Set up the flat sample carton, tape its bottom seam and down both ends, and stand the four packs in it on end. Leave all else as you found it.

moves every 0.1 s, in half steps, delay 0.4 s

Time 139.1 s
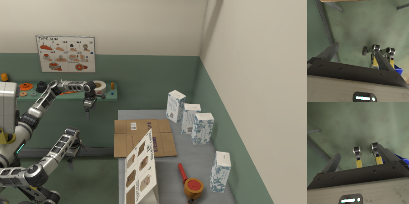C534 R412821554500600500484500401110e385775488 L418807651500600500484500401110e356776678

hold
R500498500 L500498500
R500490500e500490500 L500490500e500490500
R500480500e500480500 L500480500e500480500
R500472500e500472500 L500472500e500470500
R500466500e500464500 L500466500e500464500
R500456500e500458500 L500456500e500458500
R500448500e499454502 L500448500e501454498
R500450500e499456502 L500450500e501456498
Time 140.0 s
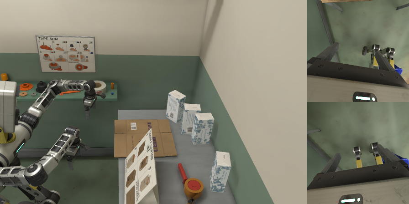C534 R412818554500600500484500401110e385771488 L418804651500600500484500401110e356772678

R500458500e500458500 L500458500e500460500
R500460500e500458500 L500462500e500460500
R500460500e500460500 L500460500e500458500
R500458500e500460500 L500456500e500458500
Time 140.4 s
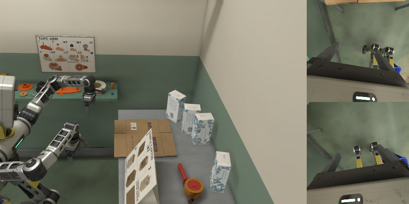C534 R412808554500600500484500401110e385762488 L418794651500600500484500401110e356763678

R500460500e500460500 L500460500e500460500
R500462500e500460500 L500464500e500462500
R500460500e500460500 L500460500e500460500
R500460500e500460500 L500458500e500460500
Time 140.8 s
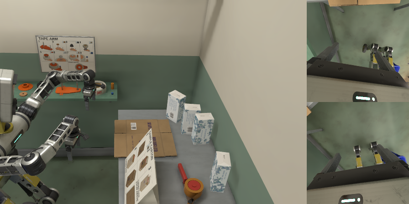C534 R412799554500600500484500401110e385753488 L418785651500600500484500401110e356754678

R500462500e500460500 L500462500e500460500
R500460500e500460500 L500460500e500460500
R500460500e500460500 L500460500e500460500
R500462500e500462500 L500462500e500462500
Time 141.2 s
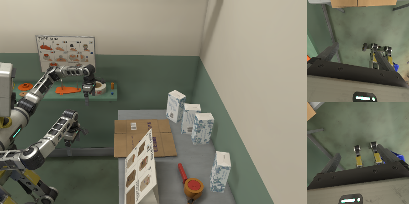C534 R412790554500600500484500401110e385744488 L418776651500600500484500401110e356745678

R500464500e500464500 L500464500e500464500
R500464500e500464500 L500466500e500464500
R500462500e500462500 L500464500e500462500
R500462500e500462500 L500462500e500462500
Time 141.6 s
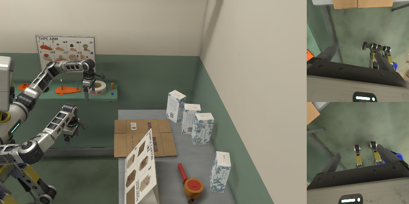C534 R412781554500600500484500401110e385735488 L418768651500600500484500401110e356737678

R500464500e500462500 L500462500e500462500
R500462500e500462500 L500462500e500462500
R500462500e500462500 L500462500e500462500
R500462500e500462500 L500462500e500462500
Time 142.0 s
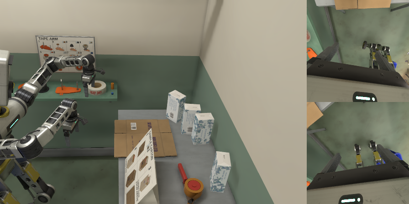C534 R412773554500600500484500401110e385727488 L418760651500600500484500401110e356729678

R500462500e500462500 L500462500e500462500
R500466500e501464498 L500466500e499464502
R500472500e502466497 L500472500e498466503
R500482500e501476498 L500482500e499476502
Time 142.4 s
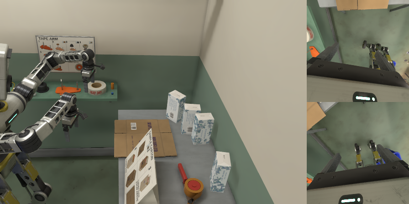C534 R412765554500600500484500401110e385719488 L418751651500600500484500401110e356720678

hold
hold
hold
hold
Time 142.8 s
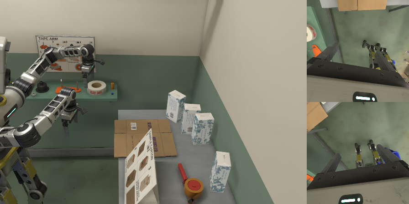C534 R412758554500600500484500401110e385712488 L418744651500600500484500401110e356713678

hold
hold
Re497488500
Re491474498
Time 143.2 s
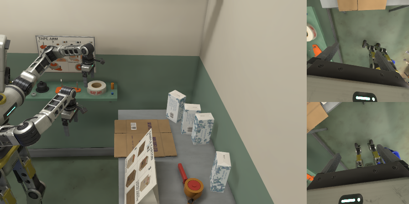C534 R412758554500600500484500401110e385712488 L418744651500600500484500401110e356713678

Re488468499
R510498517512512497500 L501502488
R526496542530526493500 L506504469500500497500e510502497
R551492546548546493500 L510506440499500494500e520502493
R573484536560564493500 L515510414497500490500
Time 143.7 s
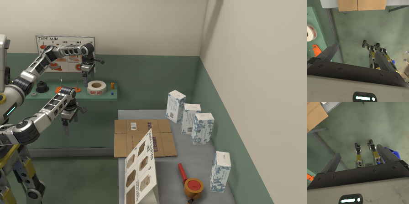C534 R412758554500600500484500401110e384708488 L418744651500600500484500401110e356713678

R596478505568574496500 L518512393497500488500
R607474471570576500500e483540420 L518512383497500488500
R613472437568578504500 L519514382497500488500
R611472413565576504500 L519514382497500488500
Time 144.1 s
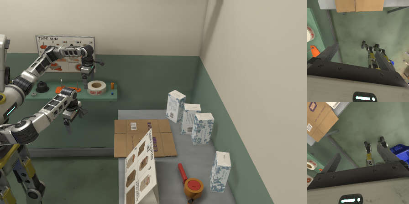C534 R420756562507597525460525412110e384712483 L420745642503600500484500401110e360712676

R605474389565572504500 L519514382497500488500e548454443
R600476368563570503500 L521514383498500486500e548454436
R587478355562566502500 L519514386498500486500e548460431
R572476356558562499500 L519512392497500488500e546468429
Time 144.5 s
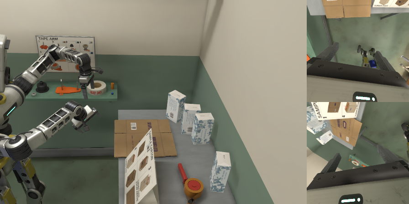C534 R443751555531575558424556468110e379721465 L424748617512599498484500401110e369704668

R558474358554556495500 L516510412496500489500e536476439
R546470359553550493500 L510506440
R535460358560548488500 L506502469498500496500
R526442357569548479500 L504500488
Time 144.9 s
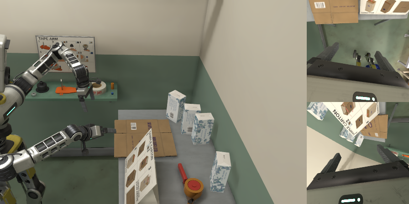C534 R463746526562547563423553536110e369730449 L429752592521598498484501401110e380695653

R515410378580538470500e459504471
R503378410587526461500e476502485
R496376426593516460500e491514496
R490394430595510467500e499524502
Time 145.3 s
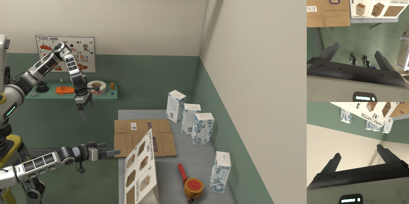C534 R473738495586517549448530580110e358735440 L431753581525597496484500401110e383693647

R492432431596504483500e506524505
R501472433597498498500e506516505
R509508439597494511500
R515526446600490518500
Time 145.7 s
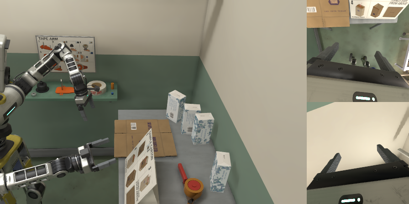C534 R473714475591468527466481592110e355737438 L431753581526597496484500401110e383693647

R515536464598486519500
R512532481595484517500
R507526510595484520500e508488503
R505520539599482522500e509480504
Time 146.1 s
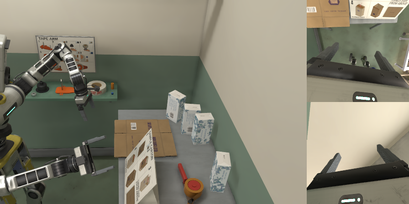C534 R474710461592460500467423555110e355741438 L431753581526597496484500401110e383693647

R498514562597480524500e512480507
R490512576591482526500e514480508
R476520572589496532500e519480512
R459534567589510542500e522482514
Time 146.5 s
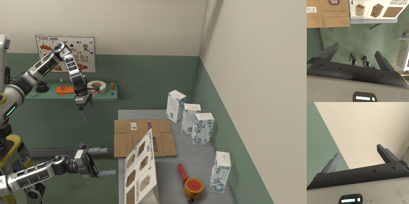C534 R476716459597479488478404484110e357739439 L431753581526597496484500401110e383693647

R438554566582520554500 Le498498499
R415572569572524564500
R392584566560526570500
R374594563549528577500
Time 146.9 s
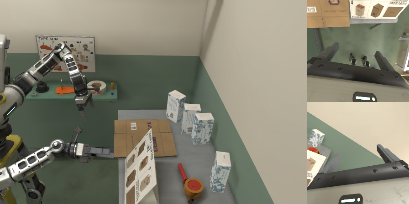C534 R472720474599509490499435424110e361736442 L431753581526597496484500401110e383694647

R360590552540530580500
R350580542532528584500e510488510 Le501500498
R367562530523524573500e498470499 Le501500498
R398540518513518555500e490466493
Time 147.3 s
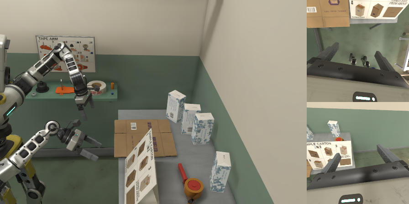C534 R452736489580559490502481402110e365733445 L431753581526597496484500401110e383693647

R441522508507512533500e492478494
R479508501504504515500e497492498
Re500498500
hold
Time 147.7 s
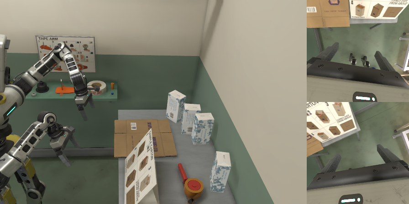C534 R423751497536593495487499401110e365728445 L431753581526597496484500401110e383693647

hold
hold
hold
R500502500
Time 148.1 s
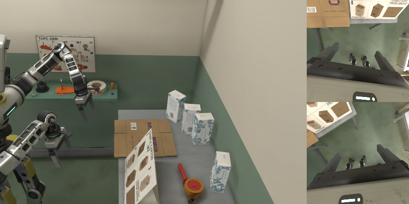C534 R417753497526597496485500401110e365727445 L431753581526597496484500401110e383693647

hold
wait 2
B502500504
B508500512
B516500523
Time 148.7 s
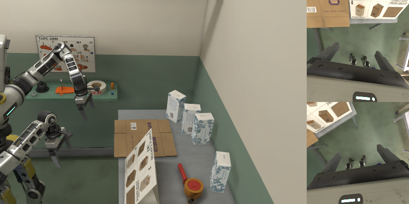C534 R418753497526597496485500401110e365727445 L431753581526597496484500401110e383693647

R506502502 L503502502 B523501533
B530501543
B536502552
B541502561
B545503567
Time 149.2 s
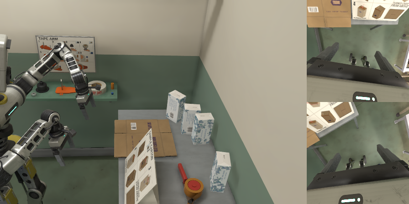C534 R425753502526597497489500401110e378727448 L434753586526597497489500401110e383693651

R500500503 L500500503 B549503572
B552504576
B553504579
L500502503500498500500 B553504580
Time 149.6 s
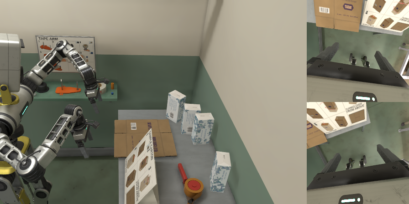C534 R449753520526597501506500400110e413727460 L444753605526597501505500400110e383693661

B553504579
B552504576
L500500500 B549503573
B545503568
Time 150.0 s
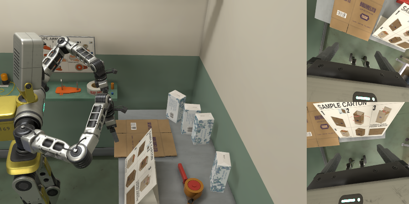C534 R476753552525597507529500404110e456727486 L452753634525597507528500404110e379693674

B541502561
B536502553
B530501544
L500498497 B523501534
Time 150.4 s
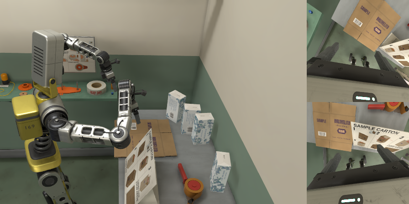C534 R495753589522597513550500413110e490727519 L453753663523597513550500413110e373693685

R500498497 B516500524
L500498497500502500500 B509500514
R501500496 L501500498
hold
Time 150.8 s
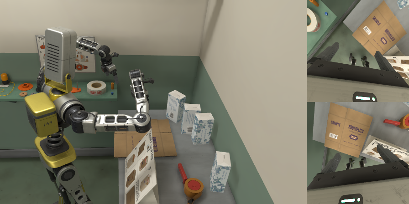C534 R503753615520597516562500422110e507727543 L450753682520597516563500422110e369693691

hold
hold
L500500500
R500500500
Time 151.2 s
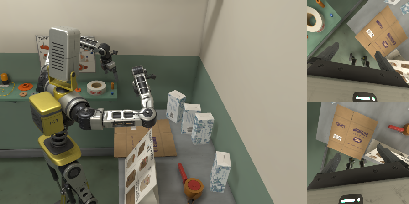C534 R504753621520597517565500424110e509727547 L449753686520597516565500424110e368693692

hold
hold
R492516501500496497500e500498497 L510516493500504500500
R482538501496490495500e499494494 L524536485501508498500
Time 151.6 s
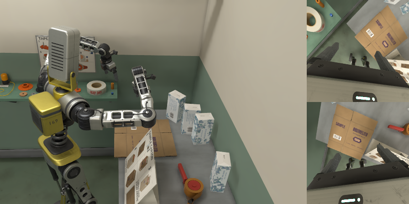C534 R504753621520597517565500424110e509727547 L449753685520597517565500424110e368693692

R467564500494482491500e501508496 L541562476501514498500
R457586500492474487460 L554584468500520497470
R449602501491470486460 L565598461500524497500
R445608503489468484460 L569602459501524496500e585540494
R443608502490468483460 L570604458501524496500e585542487
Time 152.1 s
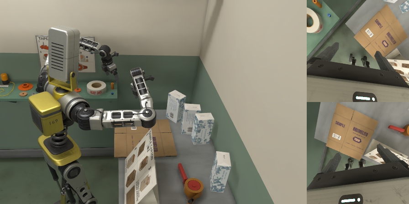C534 R502759621522596516569497427110e509728546 L453758683521596516561500421110e374695693

R442606501490470483460 L570604458501524496500
R442606501487470480466 L569606459501526496500
R442606501486470479500e482546567 L569604459502526494500
R440602500484470475500 L569604459504524495500
